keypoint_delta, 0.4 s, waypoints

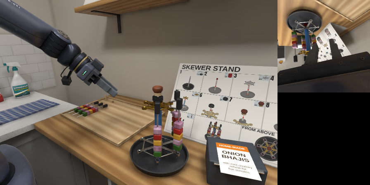R -94 151 510, 68 72 9, -15 1 99, 32. Base. Camera 1272, -1 30 95, 100 5 0

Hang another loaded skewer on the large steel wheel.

R484522605422554513394554505 B500500500
